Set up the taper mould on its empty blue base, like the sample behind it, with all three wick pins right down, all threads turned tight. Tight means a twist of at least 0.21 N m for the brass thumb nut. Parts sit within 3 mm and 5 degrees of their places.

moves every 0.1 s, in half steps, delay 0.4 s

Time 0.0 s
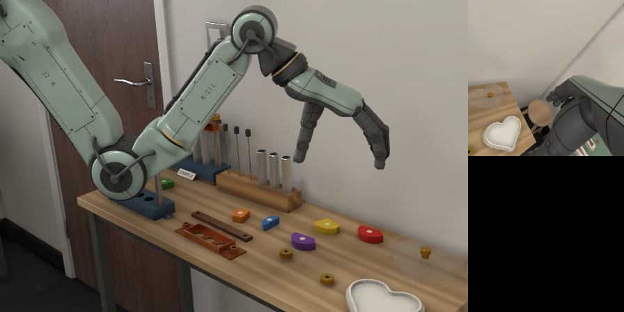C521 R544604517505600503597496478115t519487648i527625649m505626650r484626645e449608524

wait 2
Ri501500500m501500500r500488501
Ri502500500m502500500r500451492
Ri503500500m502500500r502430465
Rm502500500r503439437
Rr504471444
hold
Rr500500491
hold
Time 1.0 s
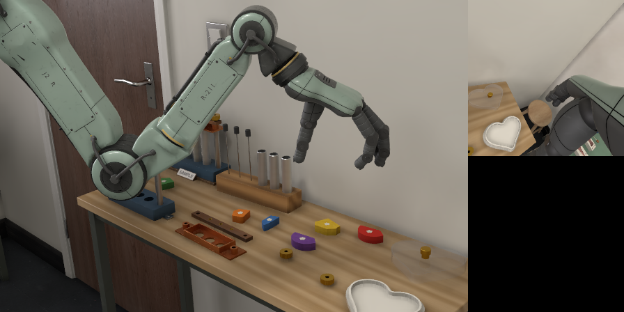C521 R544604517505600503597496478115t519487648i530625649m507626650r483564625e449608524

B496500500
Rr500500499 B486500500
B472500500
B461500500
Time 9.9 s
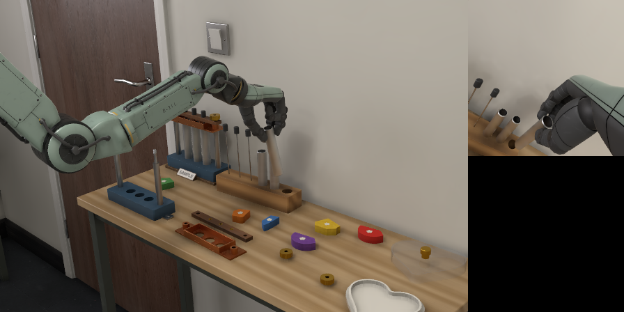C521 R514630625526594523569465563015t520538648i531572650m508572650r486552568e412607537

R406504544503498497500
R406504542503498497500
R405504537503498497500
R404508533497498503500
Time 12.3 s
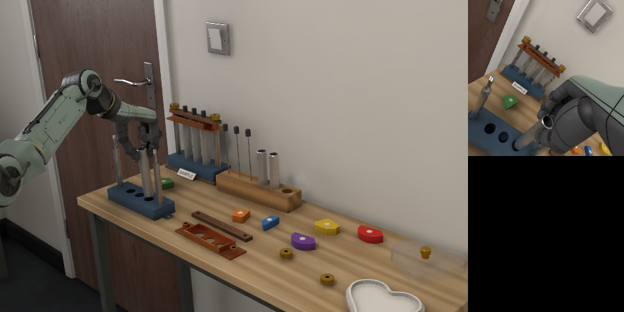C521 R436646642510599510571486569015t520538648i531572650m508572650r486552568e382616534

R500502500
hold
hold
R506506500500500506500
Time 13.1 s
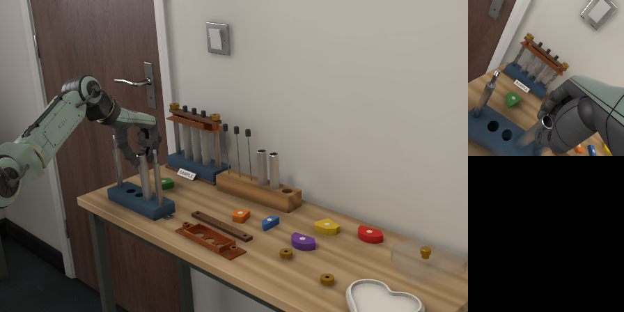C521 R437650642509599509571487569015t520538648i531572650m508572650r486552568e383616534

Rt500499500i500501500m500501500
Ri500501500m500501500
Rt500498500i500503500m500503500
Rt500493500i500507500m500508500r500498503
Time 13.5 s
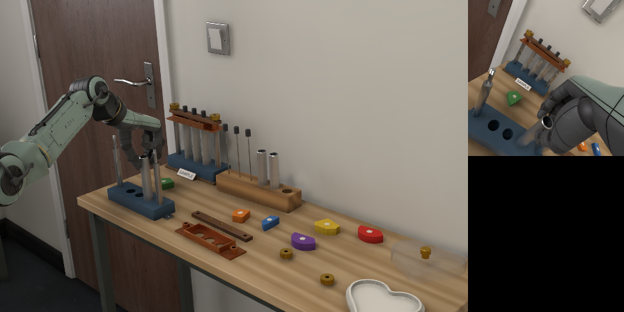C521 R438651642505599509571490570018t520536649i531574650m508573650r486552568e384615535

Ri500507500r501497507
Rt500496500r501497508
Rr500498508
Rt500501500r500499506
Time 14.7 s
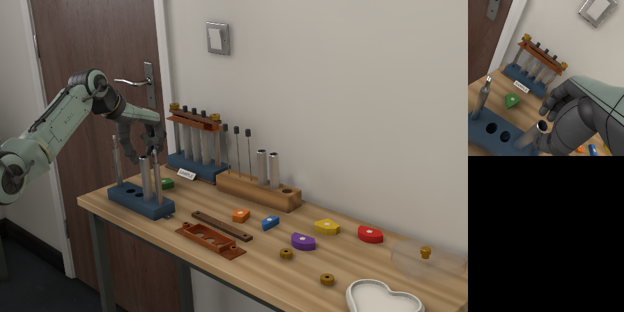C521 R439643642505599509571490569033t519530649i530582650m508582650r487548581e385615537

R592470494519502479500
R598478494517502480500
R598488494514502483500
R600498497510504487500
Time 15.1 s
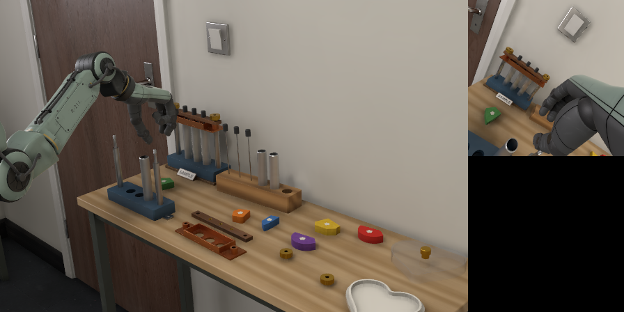C521 R452631642515597518570476567033t519530649i530582650m508582650r487548580e388614537

R602508498
R600510502497502503500
R600514505490502510500
R599514507486502514500
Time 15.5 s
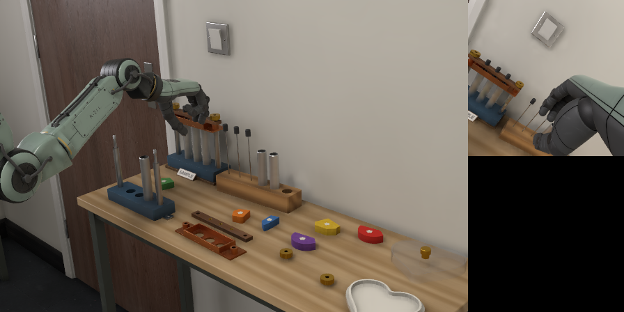C521 R475628641527592528567461563033t519530649i530582650m508582650r487548580e394613537

R595514508483502517500
R583510508483502517500
R573508506486502514500
R565512506487502513500
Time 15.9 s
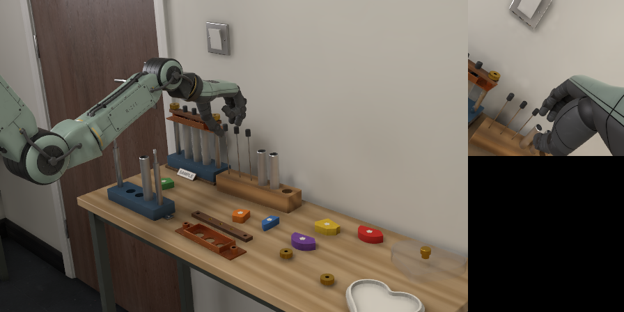C521 R497631641522595521570470564033t519530649i530582650m508582650r487548580e409605546

R551522506489502511500
R540532503491502508500
R524538502496500504500
R508534503
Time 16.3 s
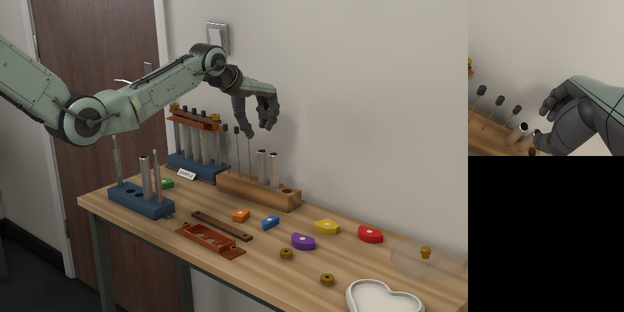C521 R514634642510599510574486566033t519530649i530582650m508582650r487548580e426590556

R500524500
hold
hold
R499500501
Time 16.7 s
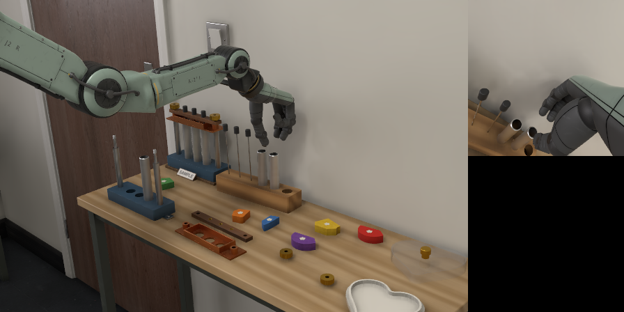C521 R520641643506600506574492566033t519530649i530582650m508582650r487548580e433581560

hold
hold
R500516500
R500532500
R500540500
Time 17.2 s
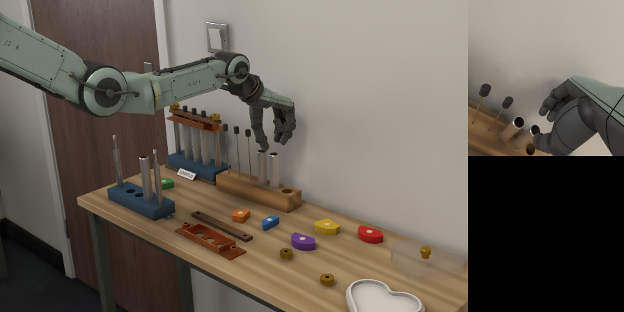C521 R520642643506600506574491566033t519530649i530582650m508582650r487548580e432581560

R500542500
R499534499
R500522500
R500510500
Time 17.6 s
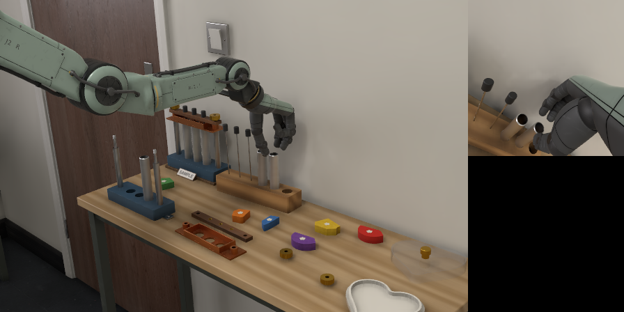C521 R520648643506600506574492566033t519530649i530582650m508582650r487548580e433580560

hold
hold
Rt500502500i500498500m500498500
Rt500505500i500494500m500495500
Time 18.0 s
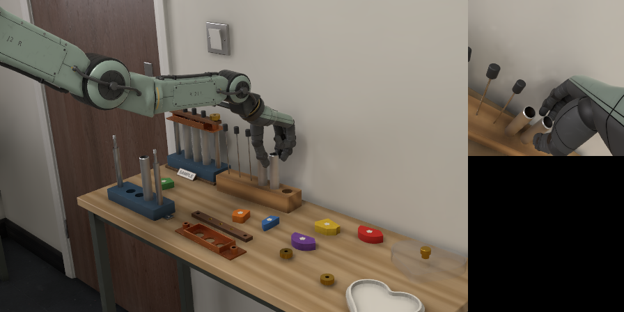C521 R520654643506600506574492566033t519530649i530582650m508582650r487548580e434578561

Rm500495500
Rt500505500i500494500m500494500
Rt500504500i500494500m500494500
Rt500504500i500494500m500495500
Rt500499500i500496500m500498500
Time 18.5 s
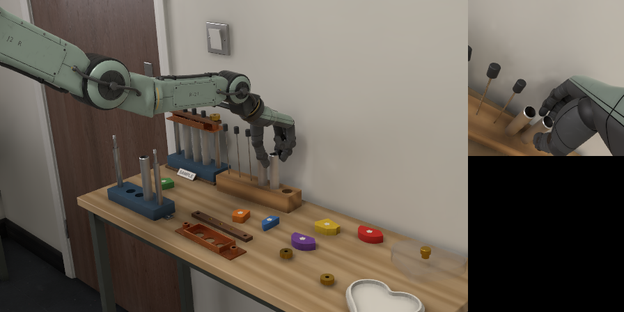C521 R520654643506600506574491566026t520533649i530578650m508579650r487548580e434578561

Rt501507498i500497498m500497498r500500499
Rt501515496i499494498m500494497r500500497
Rt502518495i499494498m500494497r500500496
Rt501513496i499495498m500495498
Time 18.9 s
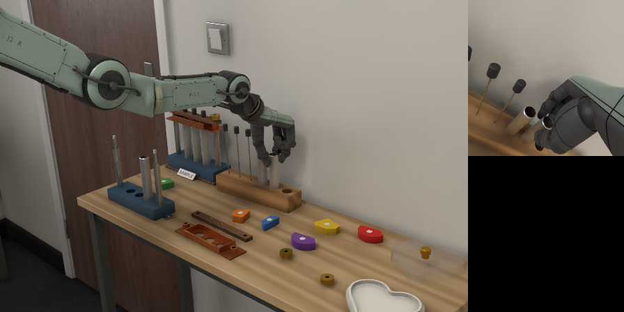C521 R520654643506600506574491566018t519536649i531573651m508574651r487548580e434578561

Rt501513496i499493497m499494497r500500496
Rm499493497
Rt501514496r500500497
Rr500501497
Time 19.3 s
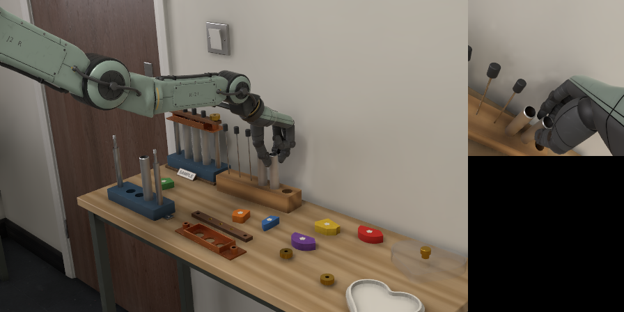C521 R520654643506600506574492566016t520538648i531573650m508573650r487548577e434578561

R500496500r500501497
R500480500i498493498r500501497
R499462499r500501497
R494442497
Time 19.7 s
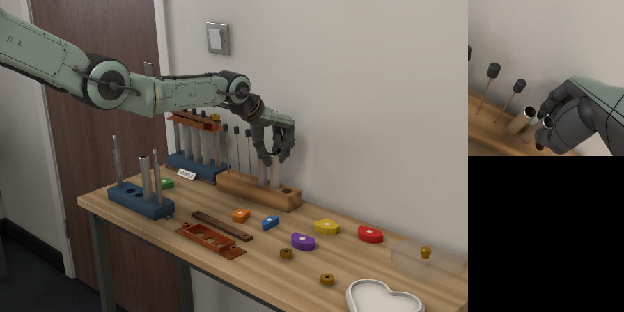C521 R520654643506600506574492566015t520538648i531572649m507573649r487548573e434578561

R490432493t502516495i499492497m500492497r500501498
R478450486503500497500t502518495i499491498r500502499
R465478478507500493500m500491497
R456494473509500492500
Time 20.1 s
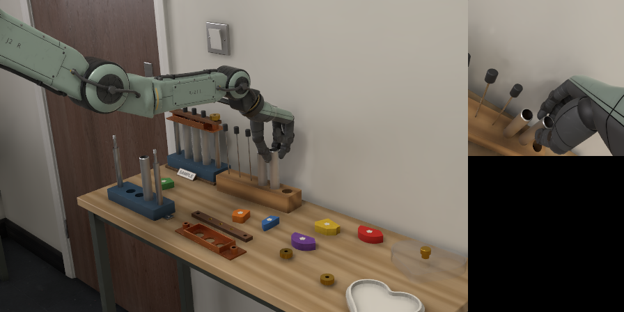C521 R520648643506600506574491566015t520538648i531572650m507573649r487550569e432582559

R454496473509498489500i498491496
R438502477510498487500
R418510482511498489500
R407510499509498492500
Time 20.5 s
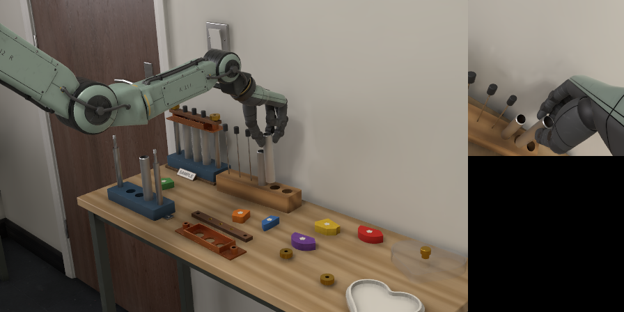C521 R514639639510599510574486566014t520539648i531572650m508573650r487552568e423594552

R402502526506498494500
R402498543504498496500
R405496549503498497500
R406494550503498497500
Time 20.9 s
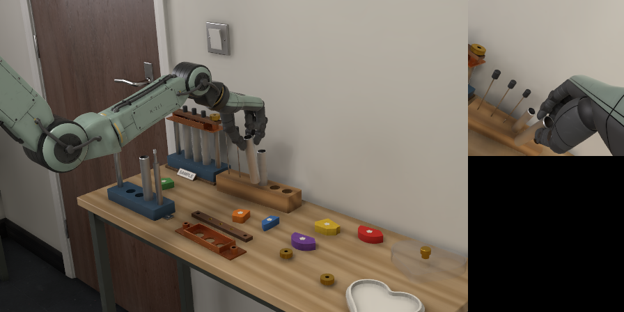C521 R499639635519597517572474565014t520538648i531571649m508573650r487552568e407607542

R405492549
R403492550503498497500
R405492549503498497500
R403494539499498501500
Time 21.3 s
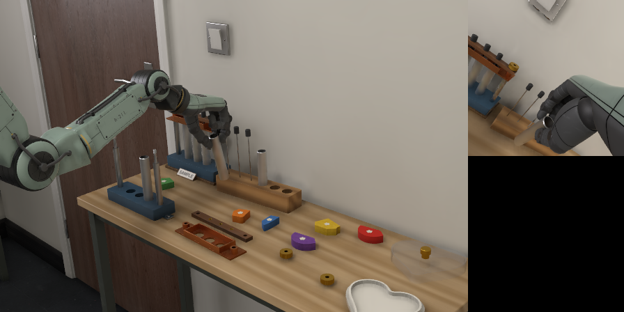C521 R478638644522595521570469565014t520538648i531571649m508573650r487552568e396611541

R401494525496498507500
R408496501489498514500
R420500475481498521500
R437510467480498522500
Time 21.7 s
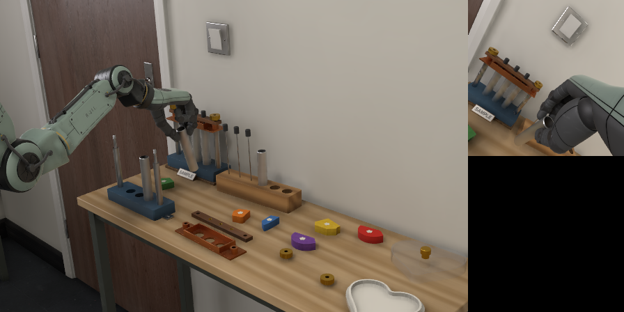C521 R456637655524594522568467565014t520538648i531571649m508573650r487552568e388612543

R454526470481498518500
R473534481489498511500
R489536491
R497526497
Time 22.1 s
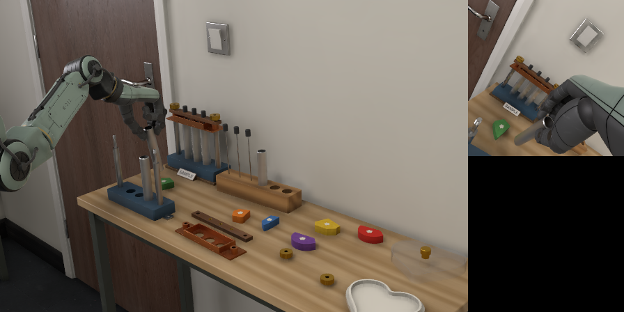C521 R436637653513598513571481568014t520538648i531571649m508573650r487552568e384612544

R501512499499500501500
hold
R500498500
hold
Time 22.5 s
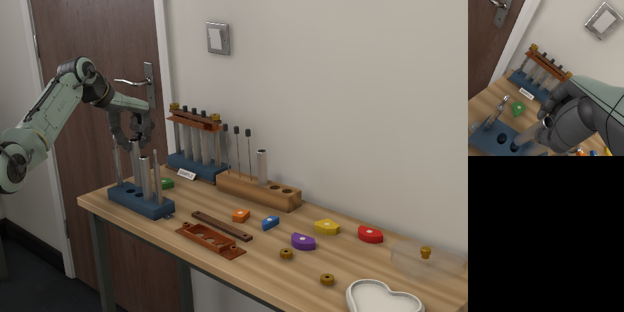C521 R431644649507600506571491570014t520538648i531571649m508573650r487552568e383613542

R500504497
R499510493
R499514493
R499514496
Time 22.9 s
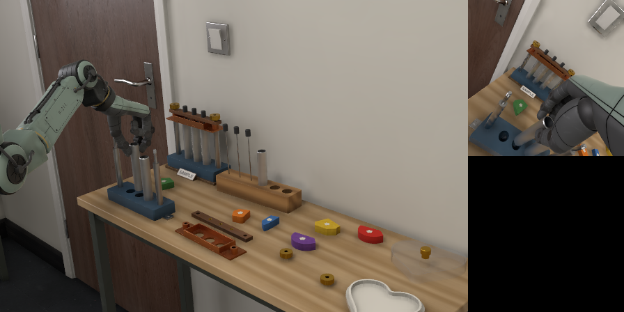C521 R431645649506600506571491570014t520538648i531571649m508573650r487552568e383613542

R500514497
R500512500
R500508500
R500504500
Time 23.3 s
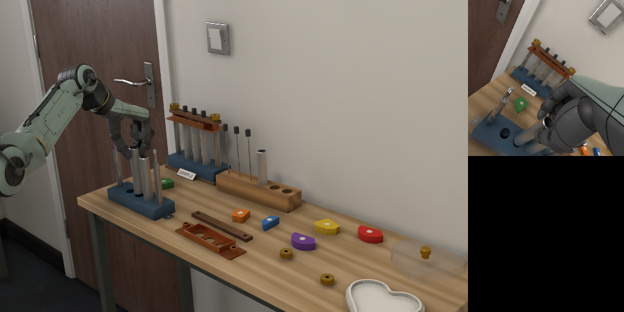C521 R430648648506600506571491570014t520538648i531571649m508573650r487552568e383614541

hold
hold
R500500500
R500506506494500500500
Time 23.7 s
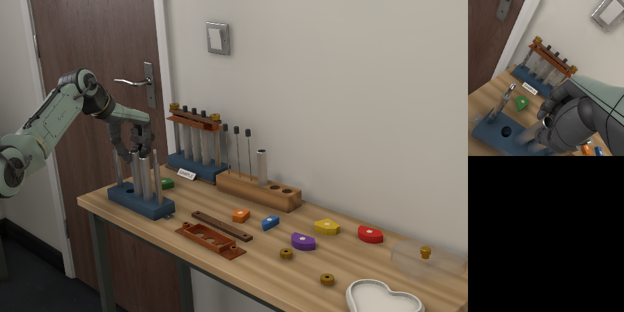C521 R430650648506600506571491570014t520538648i531571649m508573650r487552568e383614540

R498510510490500498500t501514496i498494499m500493497
R498506510t500505499i499498500m500498499
Rt500499500i500500499m500501500
Ri500500499
Rt500499500i500501500m500501500
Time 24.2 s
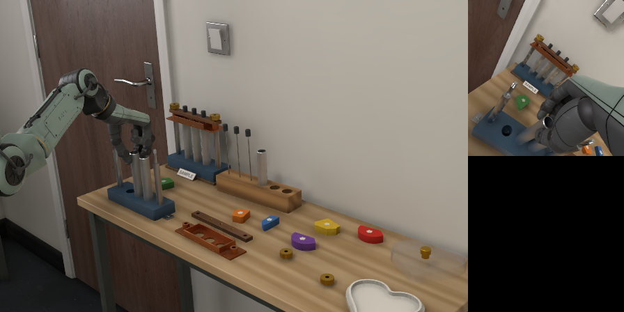C521 R430651649507600502571494570015t520538648i531572650m508573650r487552568e383613543

Ri500501500m500501500
Rt500498500i500503500m500503500
Rt500494500i500507500m500508500r500499503
Rt500493500i500507501r500499506
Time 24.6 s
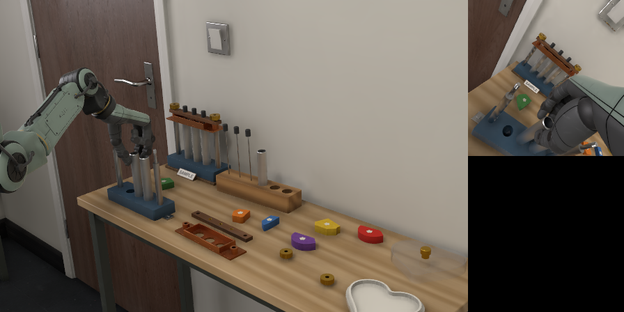C521 R430651649507600502571494570018t520536649i531573649m508575650r487552568e383613543

Rt500496500m500505500r500499506
Ri500503500r500499507
Rr500499506
R500498500i499501500r500498505
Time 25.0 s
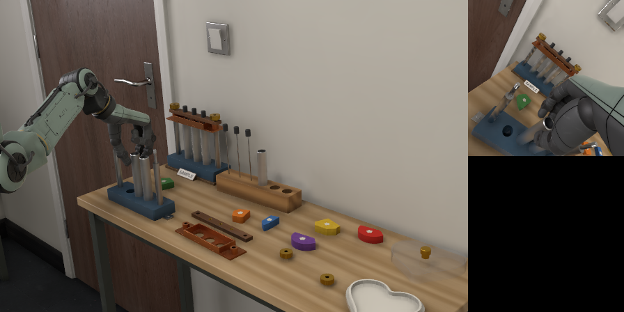C521 R430651650507600502571494570030t519531649i531579650m508581650r487551570e383613543

R500482500
R501464499
R511442500
R525432500
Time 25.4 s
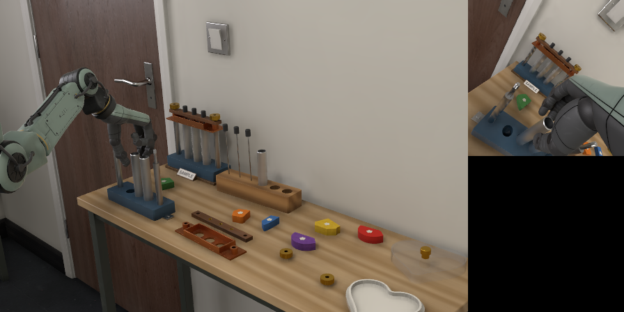C521 R430651649507600502571494570033t519530649i531582650m508583650r487549578e383613543

R547438499507498493500
R566454499514498486500
R585466498519498485500
R595474497520498483500
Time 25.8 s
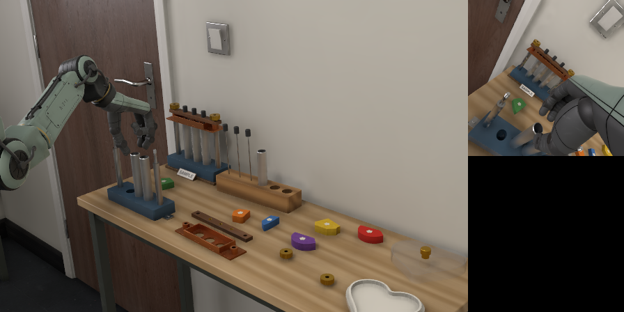C521 R433639649507600502571494570033t519530649i530582650m508583650r487548579e385611546

R598478497521498482500
R599480498519498482500
R599482498513498487500
R600482500510498493500
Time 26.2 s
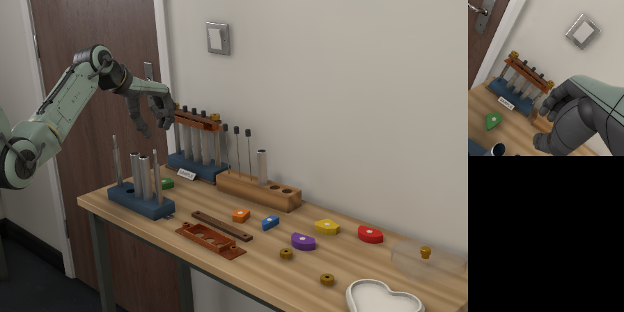C521 R451631650518597515568477570033t519530649i530582650m508583650r487548579e389611544

R605488498506496497500
R605496498499496501500
R598508500490498510500
R593520501483498517500
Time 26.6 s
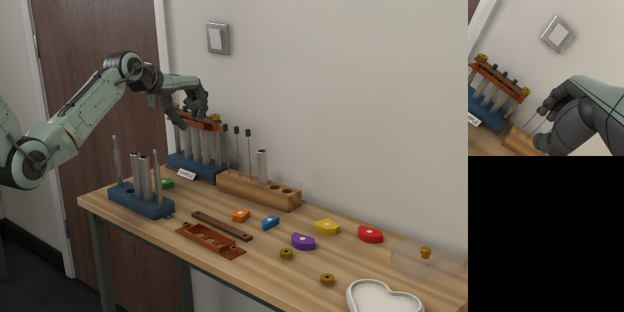C521 R474626650526593526564463568033t519530649i530582650m508583650r487548579e397610544

R582524501481498518500
R568524501484500515500
R559526501486500514500
R550532499489498511500
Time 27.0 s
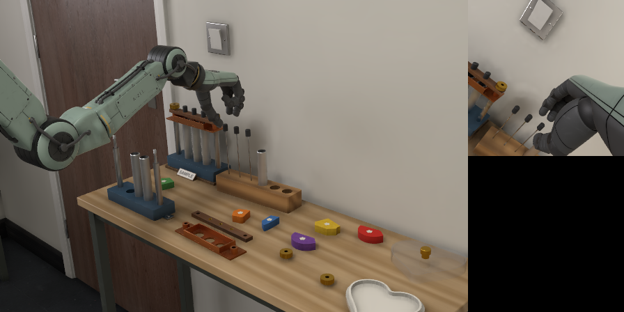C521 R498628650517597518565475572033t519530649i530582650m508583650r487548579e413600552

R540542500491498508500
R523546500
R507538501
R497524500
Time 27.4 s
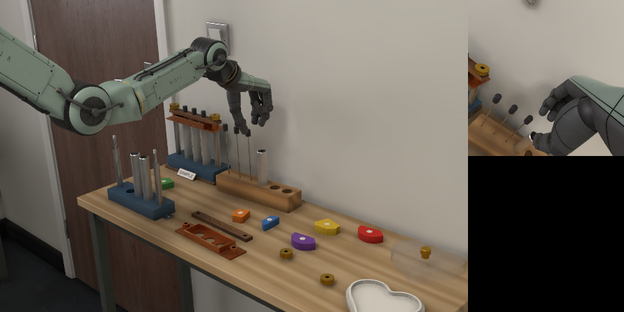C521 R509634649507599509566488574033t519530649i530582650m508583650r487548579e427586559

R497506500
hold
hold
R501518501
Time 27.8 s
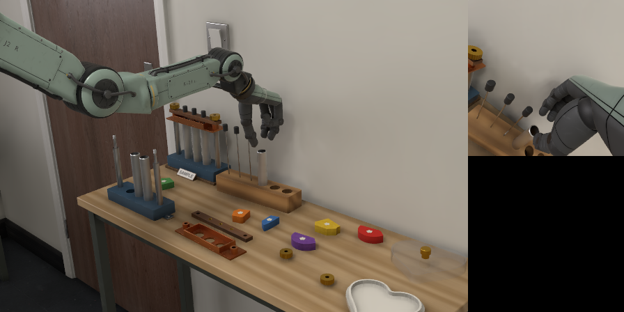C521 R513642649505600507566491575033t519530649i530582650m508583650r487548579e430582561

R501534501499498501500
R500542500
R500540500
R499536499
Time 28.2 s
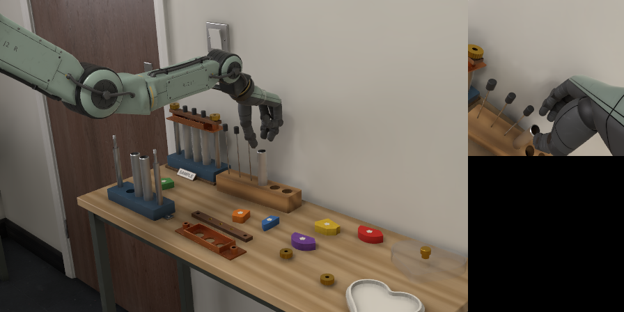C521 R513644649506600507566491575033t519530649i530582650m508583650r487548579e430582561

R500522500
R500510500
hold
hold
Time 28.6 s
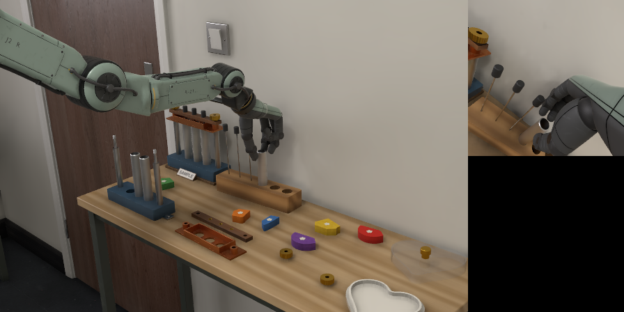C521 R513653649505600506565492575033t519530649i530582650m508583650r487548579e432579563

Rt500502500i500497500m501498500
Rt500505500i500494500m501494500
Rt500505500
Rt500505500i500494500m500494500
Rt500504500i500494500m500494500
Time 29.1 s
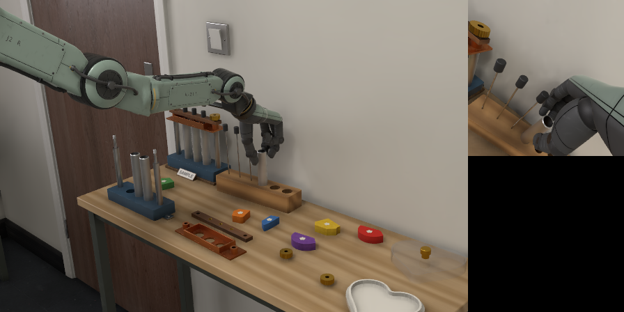C521 R513654649505600506565492575032t519530649i530582650m508582650r487548579e432578563

Rt500504500i500494500m500494500
Rt500501500i500498500m500499500
Rt501508498i500497499m499497498r500500499
Rt501515495i499494497m499494496r500500497
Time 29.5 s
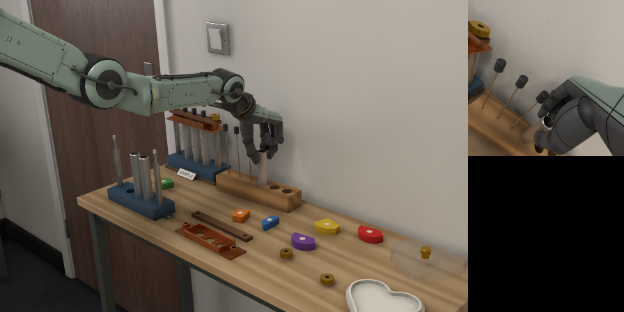C521 R513654649505600506565492575020t520536649i530574650m509575650r487548579e432578563

Rt502520493i499491496m499491495r500500496
Rt501518494m500491496
Rt501518494i498491497m500490496r500500497
Rt501518495r500500497
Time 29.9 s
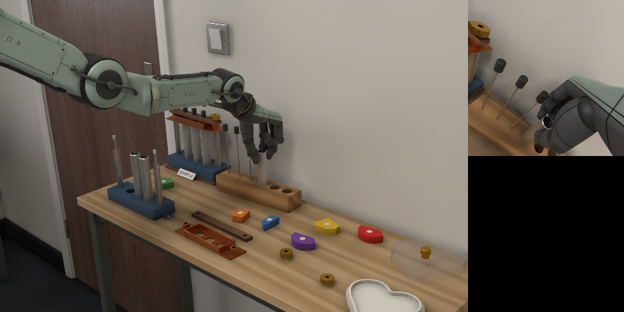C521 R513654649505600506565492575017t520537649i531572650m508574650r487548578e432578563

Rr500500497
Rr500501497
R500496500r500501497
R500482500
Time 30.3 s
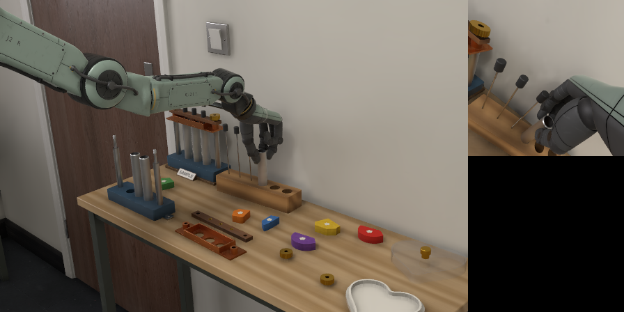C521 R513654649505600506565492575015t520538648i531572650m508573649r487548574e432578563

R500464500r500501497
R499442499
R494428497500500497500
R485436490504500496500r500502499
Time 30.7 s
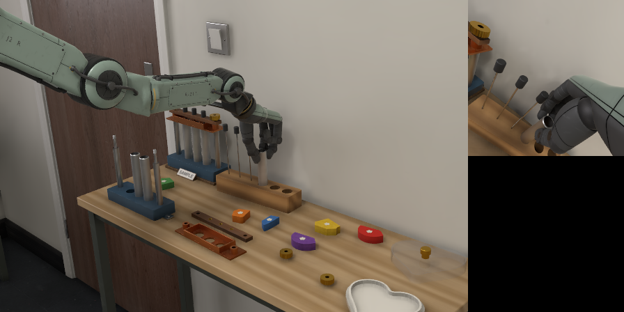C521 R513652649505600506565492575015t520538648i531572650m508573649r487549570e432579562

R476452484509500494500
R472462480507500493500
R463468480510502490500
R451476478514502489500
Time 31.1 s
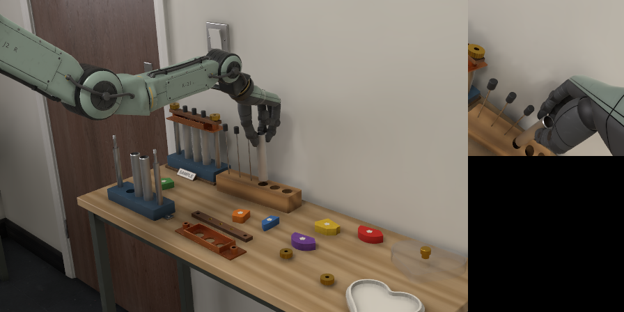C521 R511638648507599508565489575015t520538648i531572650m508573649r487551568e428585559

R441480477517500486500
R429486488520500483500
R415500508523502480500
R405510526523502480500
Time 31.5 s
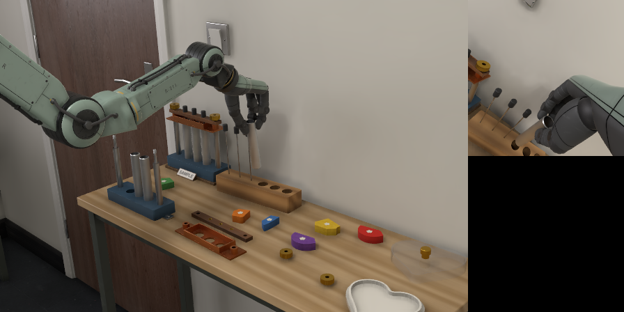C521 R503631644515598517565478573015t520538648i531572650m508573649r487552568e418598551

R402516534519502482500
R402516540513502487500
R405514543506502494500
R406514542
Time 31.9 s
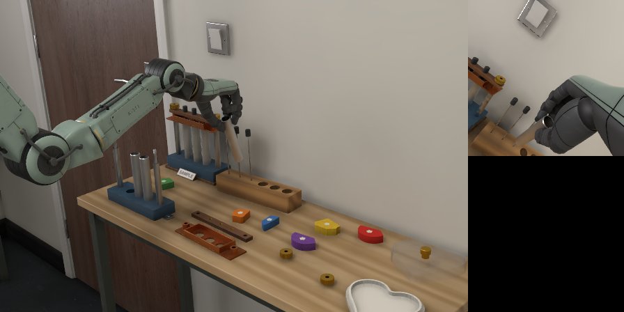C521 R486629645529590532561457567015t520538648i531572650m508573649r487552568e400610540

R406512542501502501500
R408512543496502507500
R409512544484502515500
R412508539479502521500t500518494m500491497
